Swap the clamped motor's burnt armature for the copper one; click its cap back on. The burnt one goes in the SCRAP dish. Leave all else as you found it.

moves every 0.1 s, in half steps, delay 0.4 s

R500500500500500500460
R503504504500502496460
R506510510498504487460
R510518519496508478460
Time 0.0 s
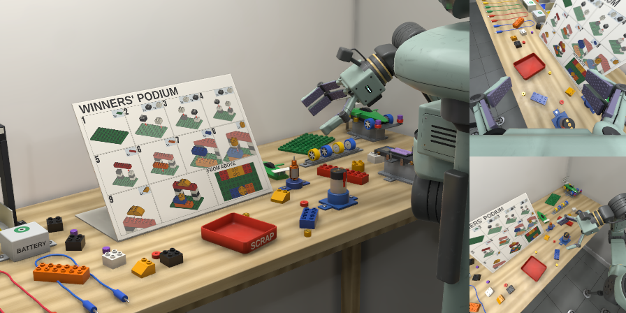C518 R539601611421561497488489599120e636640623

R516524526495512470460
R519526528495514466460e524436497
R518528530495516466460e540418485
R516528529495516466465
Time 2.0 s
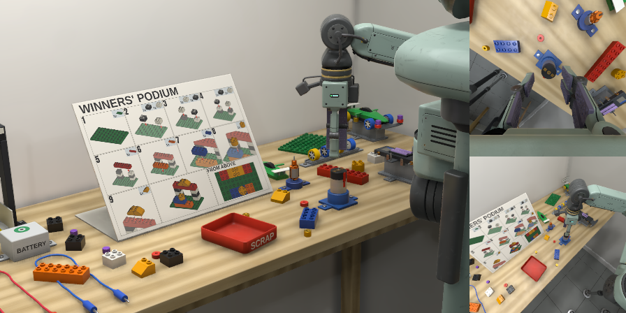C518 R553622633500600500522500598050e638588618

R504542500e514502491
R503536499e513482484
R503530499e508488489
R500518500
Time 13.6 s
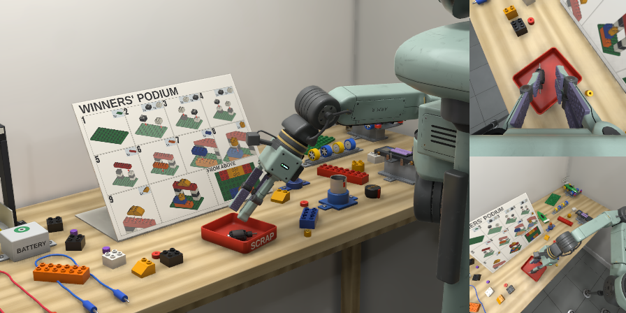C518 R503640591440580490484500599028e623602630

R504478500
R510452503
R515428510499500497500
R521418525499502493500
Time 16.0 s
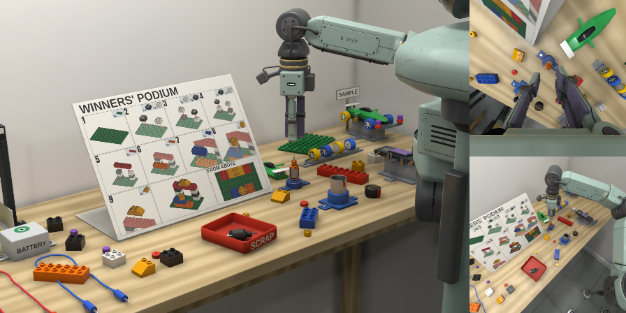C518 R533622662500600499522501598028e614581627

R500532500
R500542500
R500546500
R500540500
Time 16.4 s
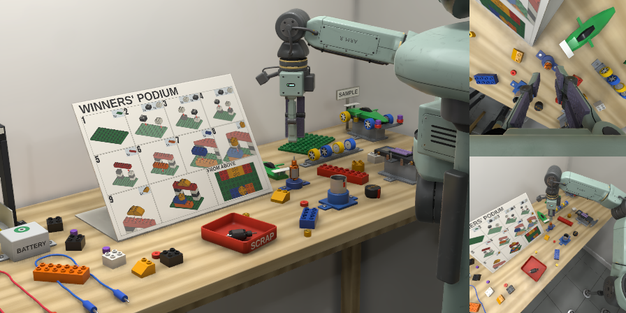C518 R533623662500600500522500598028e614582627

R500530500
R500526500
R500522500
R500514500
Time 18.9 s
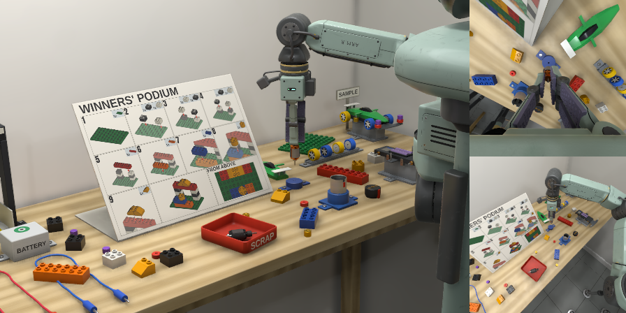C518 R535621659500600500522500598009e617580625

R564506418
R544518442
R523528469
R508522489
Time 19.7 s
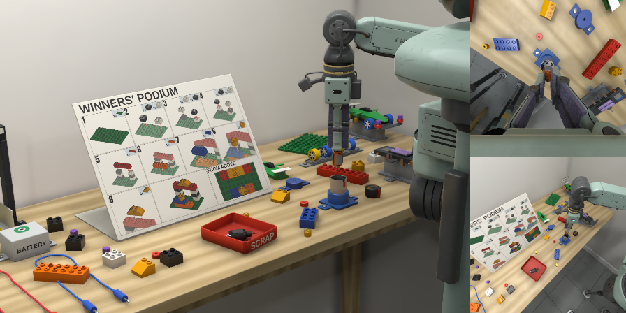C518 R555621633500600500522500598009e641580612

R500540500
R500546500
R501540498
R500532500
R502524501
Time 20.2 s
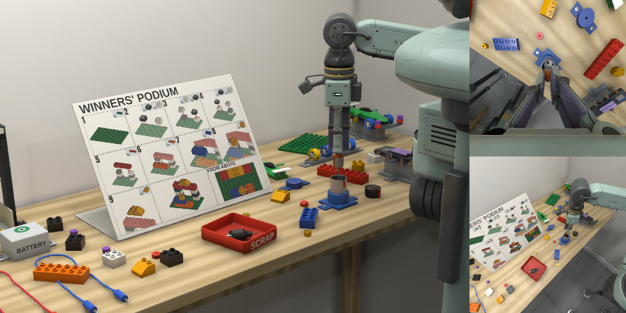C518 R555624633500600500522500598009e641582613

R502522501
R500520500500500500540
R500512500
hold
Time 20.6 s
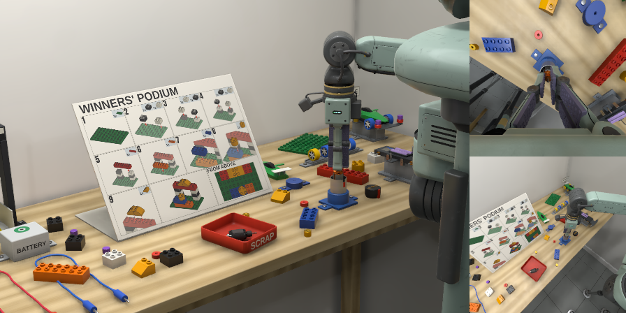C518 R555632633500600500522500598009e642585614

R500500500
hold
hold
hold
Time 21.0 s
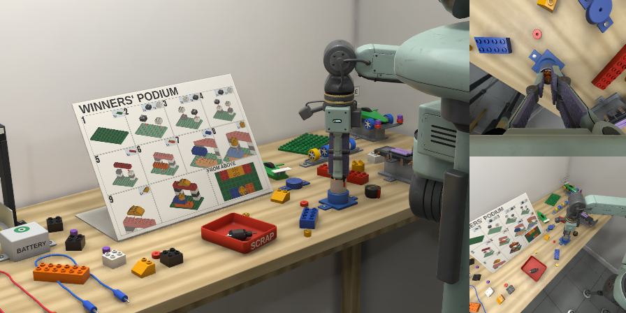C518 R555636633500600500522500598018e643586614

hold
hold
hold
R500478500
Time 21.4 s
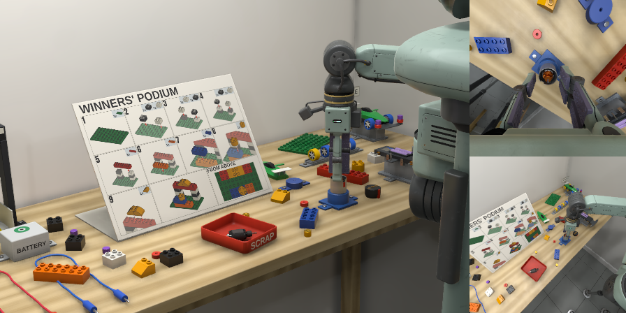C518 R555636633500600500522500598049e643586614

R504458502
R527454512
R556462527
R576482536
R580508538
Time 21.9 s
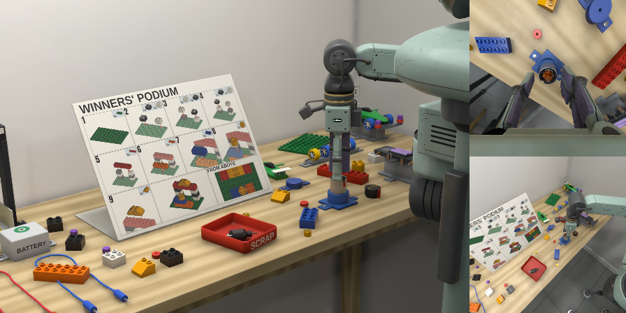C518 R555632634500600500522500598049e642584614

R563540531
R541566522
R519564510
R506546501
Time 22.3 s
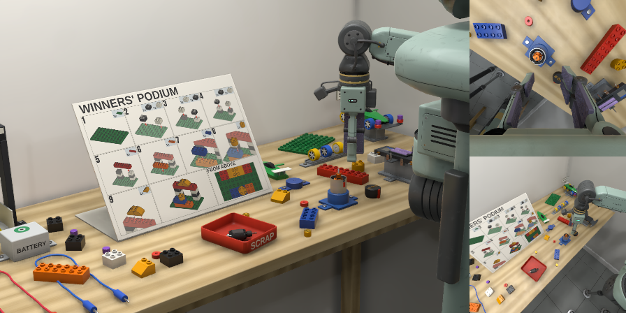C518 R568626639500600500522500598049e652588607

R500524500
hold
R500500500
hold
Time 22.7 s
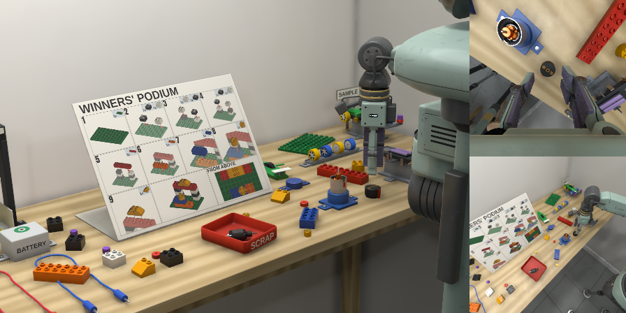C518 R576638643500600500522500598049e656595605

R500502500
R500512500
R501522498
R501528498
R498528499
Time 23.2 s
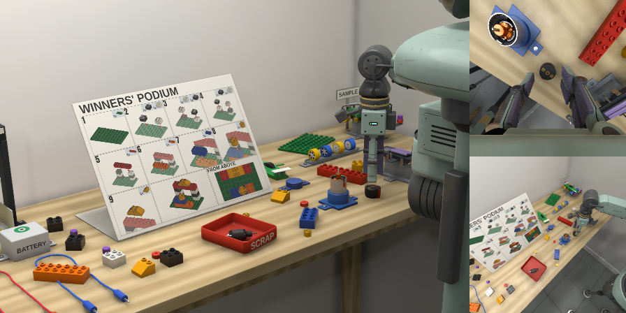C518 R576641643500600500522500598049e656595605

R500526500
R500522500
R500512500
R500504500
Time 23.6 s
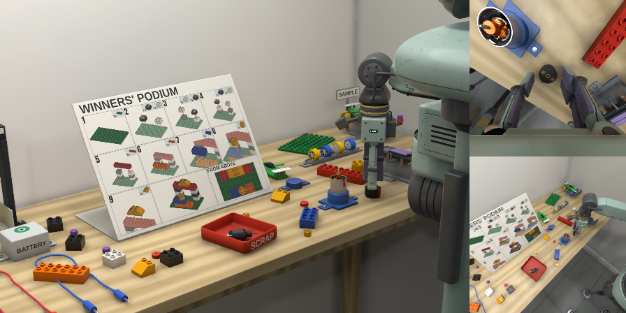C518 R576646643500600500522500598049e657598606

hold
R500500500500500500466
hold
hold
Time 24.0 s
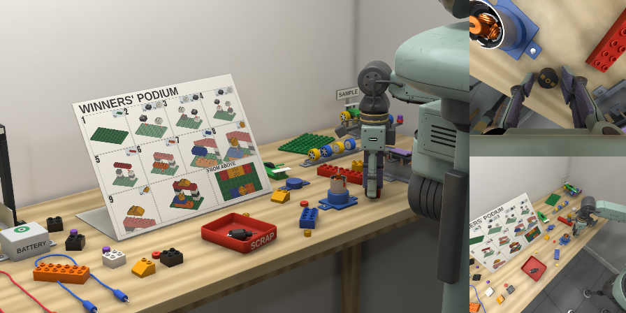C518 R576649643500600500522500598049e657599606

hold
hold
hold
hold
hold
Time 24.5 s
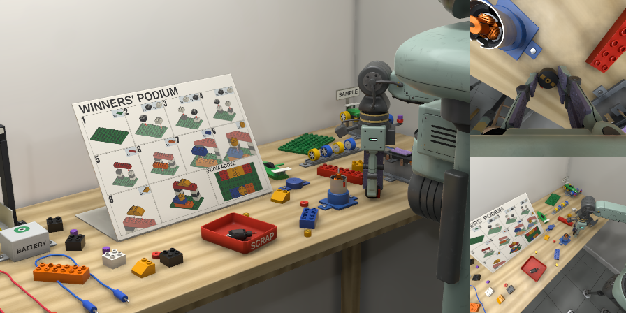C518 R576649643500600500522500598035e657599606

hold
hold
R500476500
R500448500
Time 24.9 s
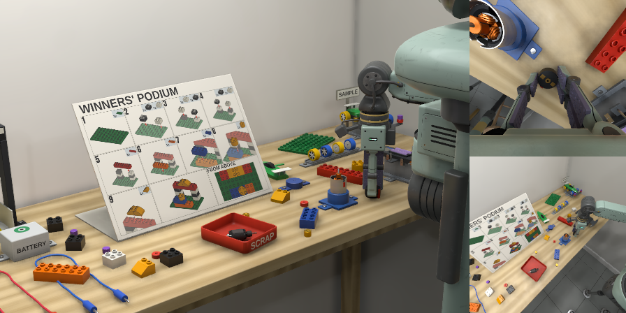C518 R576649643500600500522500598034e657599606

R500420500
R495408497
R469412486500500500500
R442432474
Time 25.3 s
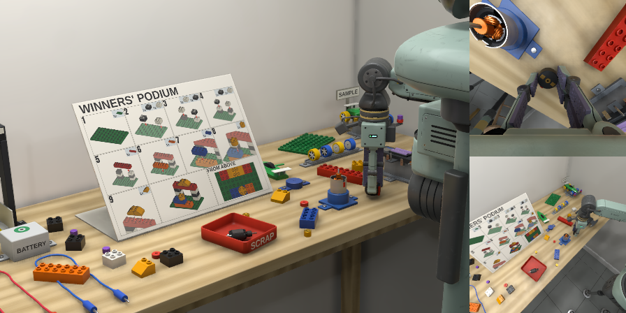C518 R576644643500600500522500598034e657597605

R422464463
R415490460
R433512469
R464524483
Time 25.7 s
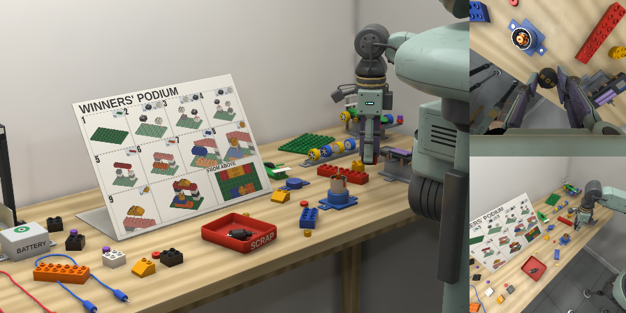C518 R570626640500600500522500598034e651586607

R486518493
hold
hold
hold
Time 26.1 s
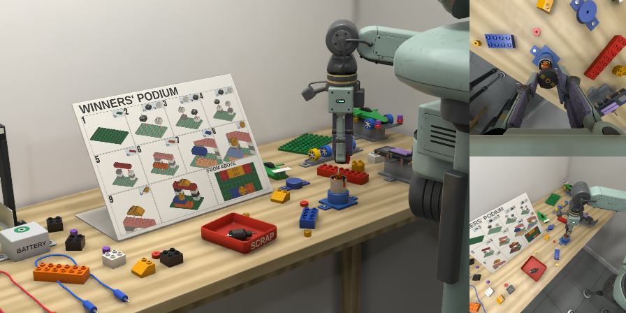C518 R555627634501600500522500598034e642582613

R500512500
R500524500
R500528500
R500526500
R500520500
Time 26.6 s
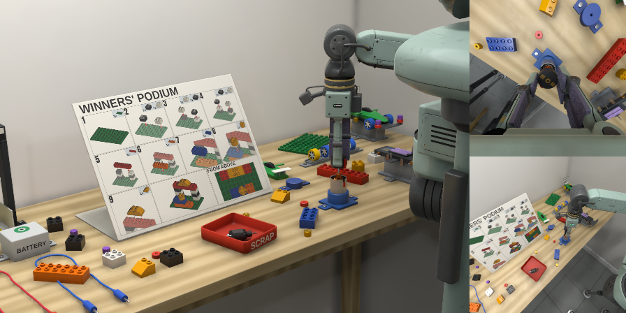C518 R555628633500600500522500598034e642583613

R500516500
R500516500
R500516500
R500522500
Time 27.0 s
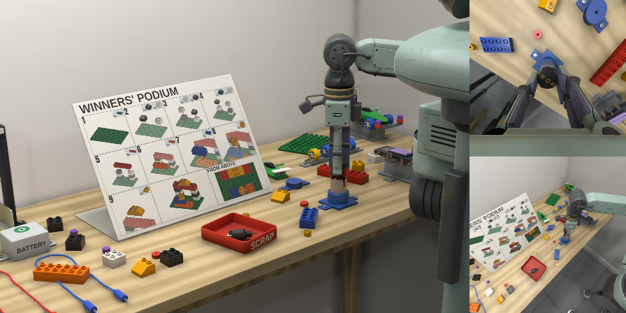C518 R555633633500600500522500598034e642586614

R500528500
R500536500
R500540500
R500540500
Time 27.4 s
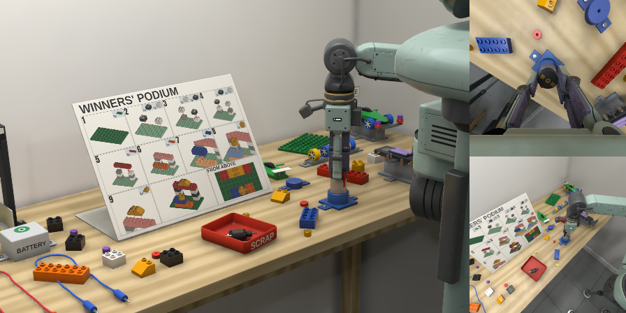C518 R555635633500600500522500598034e643586614

hold
hold
hold
R498524499
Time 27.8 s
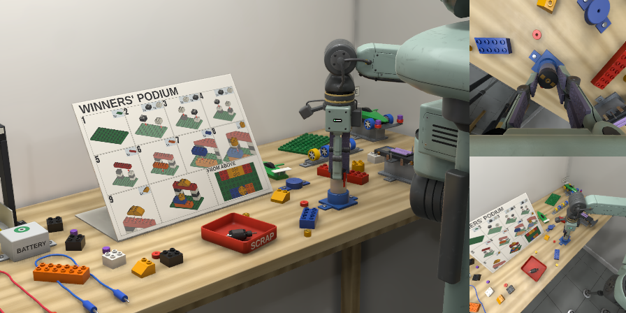C518 R555635633500600501522499597035e643586614

R498518499
R498510499
R498504499498500499512
hold
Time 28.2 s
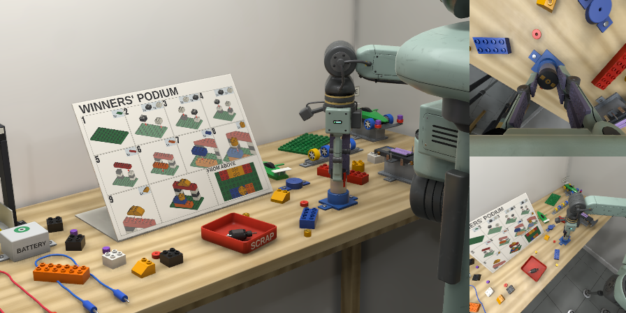C518 R555636633500600501522499597034e643587614

hold
R500500500
hold
hold
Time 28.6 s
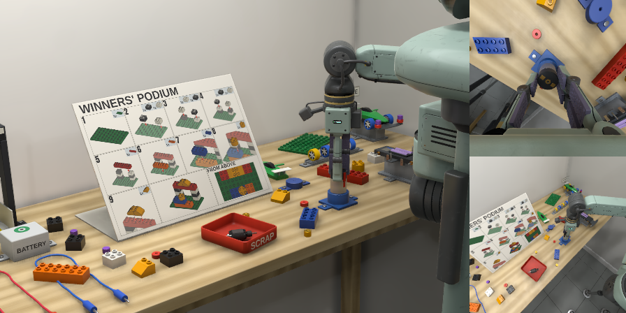C518 R555636633500600500522500597038e643586614

R500498500
R500486500
R502476501
R500474500
R500476500
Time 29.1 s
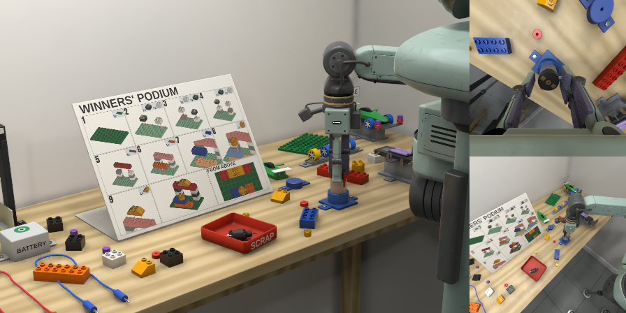C518 R555636633500600500522500597046e642586614

R500486500
R500496500
hold
R500500500500500500468
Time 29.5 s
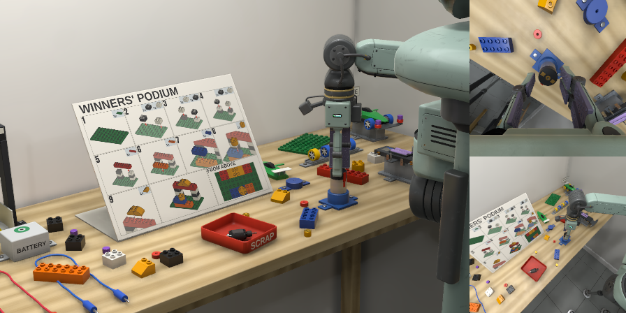C518 R555631633500600500522500597046e642584614

hold
hold
hold
hold
hold
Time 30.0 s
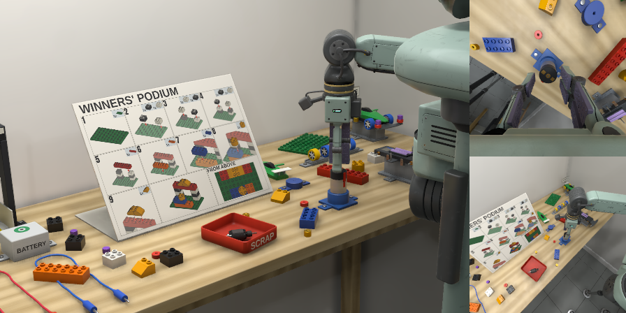C518 R555630633500600500522500597044e642584614

hold
hold
R500506500
R500514500
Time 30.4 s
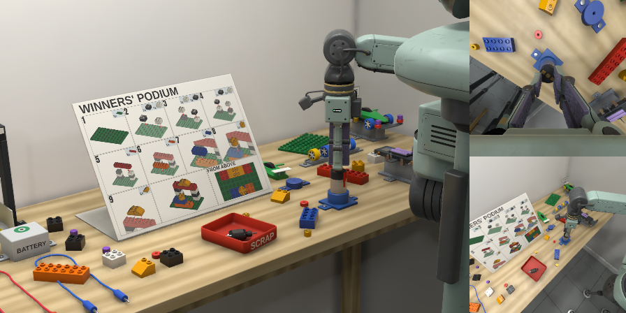C518 R555630633500600500522500597014e642584614

R500520500
R500520500
R500526500
R499536502
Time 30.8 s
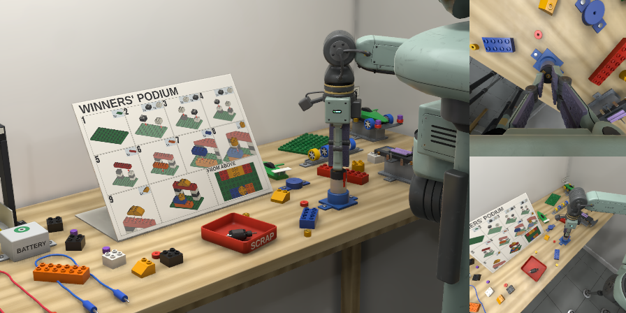C518 R555631633500600500522500597014e642584614

R499540502
hold
hold
R500520500
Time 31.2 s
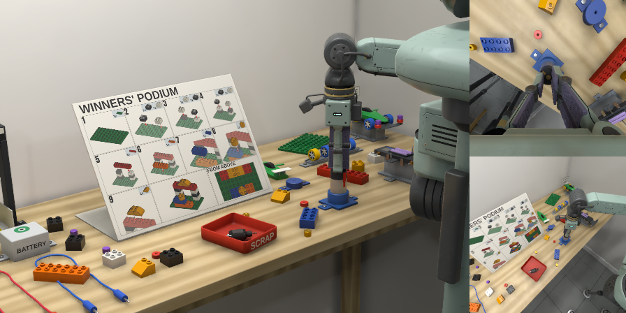C518 R555632633500600500522500597014e642585614

R500500500500500500536
R501468498507500504500
R503438495516500508500
R505428491524500510500
R503436490526500511500
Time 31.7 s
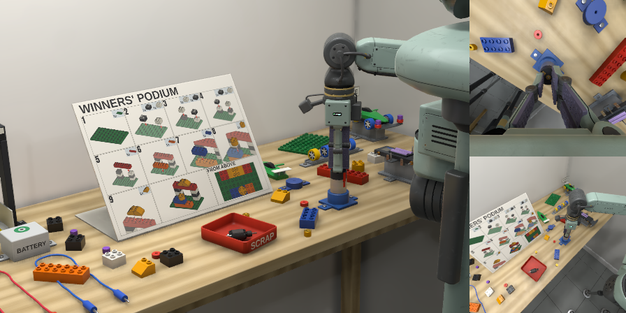C518 R555632633500600500522500597014e642585614

R502456492520500509500e517494482
R503470495515500506500e509508496
R501486498
R500496500
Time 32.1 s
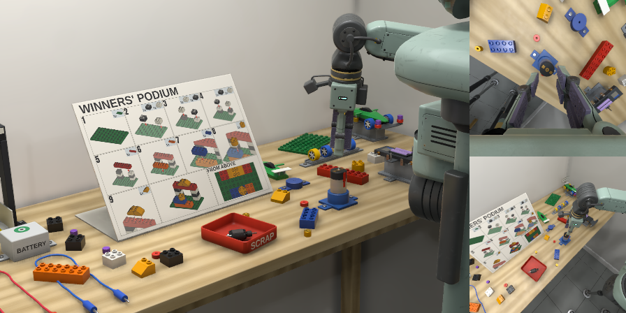C518 R556618632493599516523486596042e647580607

hold
hold
hold
hold
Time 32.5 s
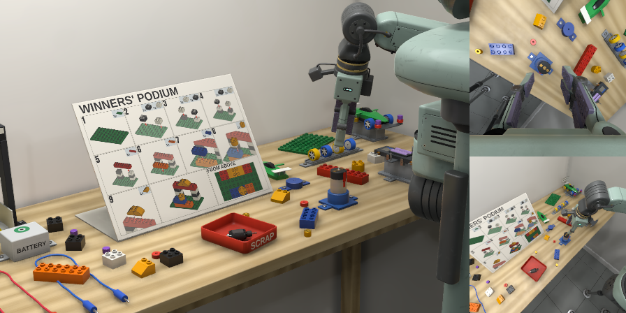C518 R556614631491597522523480595050e648581607

hold
hold
hold
hold
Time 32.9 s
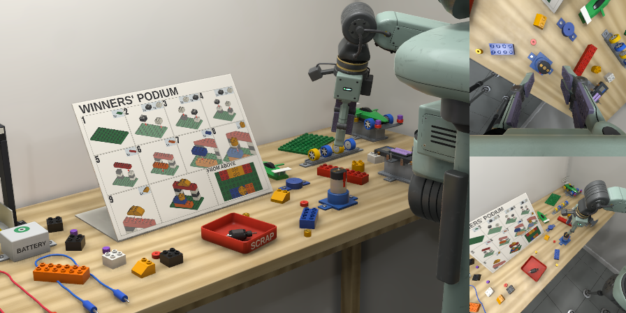C518 R556614631491597522523480595050e648581607

hold
hold
hold
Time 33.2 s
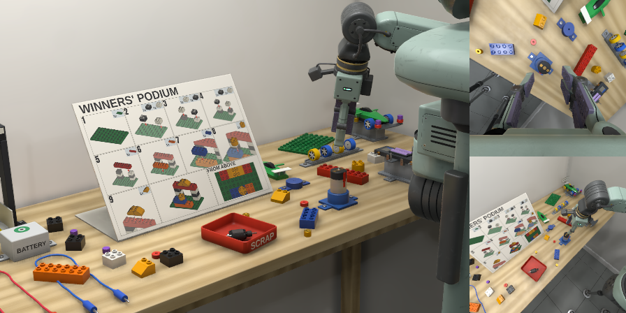C518 R556614631491597522523480595050e648581607

hold
hold
hold
hold
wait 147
done
